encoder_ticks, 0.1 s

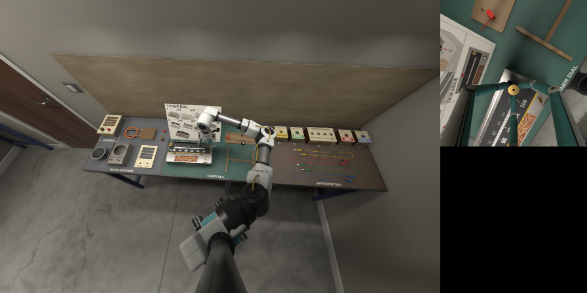R joints 63 55 -60 99 -105 99 82, 503 -260 116, 0 0 -100, -72 70 0, 25, tips 0 -19 199, 16 9 199, -16 9 199. Torso joints 435. Base. Head -35 62. Camera 35 -46 1079, 38 -26 -89, -57 -82 0
2760,2674,1366,3169,857,3170,2985,25,0,-19,199,16,9,199,-16,9,199,435,0,0,2048,1653,2755

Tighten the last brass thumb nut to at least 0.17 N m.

2785,2682,1330,3169,870,3152,2528,25,0,-19,199,16,9,199,-17,10,199,436,0,0,2048,1655,2755
